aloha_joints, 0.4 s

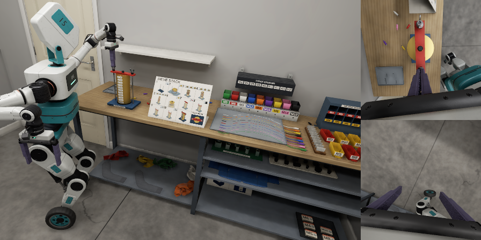R joints 93 137 -87 131 -88 95 -89, 131 -521 37, 0 0 -100, -99 13 0, 128. L joints 142 53 -102 99 -53 114 -146, 359 276 310, 0 0 -100, -29 -96 0, 3. Torso joints 314. Base. Camera 623 -1436 750, 14 88 -46, 99 -12 7
[2.480, 0.920, -1.777, 1.731, -0.923, 1.988, -2.546, 0.02, 1.620, 2.392, -1.519, 2.279, -1.544, 1.663, -1.554, 1.00, 0.314, 0.000, 0.000, 0.000]

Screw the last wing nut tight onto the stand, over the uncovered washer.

[2.448, 0.919, -1.730, 1.723, -0.933, 2.011, -2.959, 0.00, 1.620, 2.393, -1.522, 2.278, -1.546, 1.660, -1.556, 1.00, 0.314, 0.000, 0.000, 0.000]
